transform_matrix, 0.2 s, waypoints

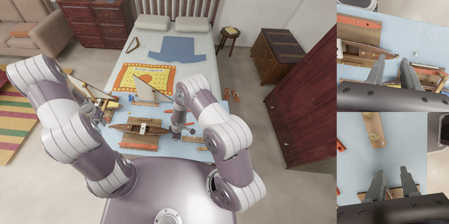R 346 -12 107, 0 0 -100, -100 2 0, 33. L 336 423 231, 0 0 -100, 1 100 0, 34. Base. Head 5 57. Camera 12 9 916, 54 5 -84, 9 -100 0
right matrix: -0.017 -1.000 -0.001 0.346 -1.000 0.017 0.003 -0.012 -0.003 0.001 -1.000 0.107; gripper: 0.033
left matrix: -1.000 0.014 -0.001 0.336 0.014 1.000 -0.002 0.423 0.001 -0.002 -1.000 0.231; gripper: 0.034
base: 0.000 0.000 0.000
head: 0.087 1.002

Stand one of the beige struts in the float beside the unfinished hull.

right matrix: -0.016 -1.000 -0.001 0.358 -1.000 0.016 -0.002 -0.061 0.002 0.001 -1.000 0.108
left matrix: -1.000 0.013 -0.001 0.336 0.013 1.000 0.001 0.423 0.001 0.001 -1.000 0.231
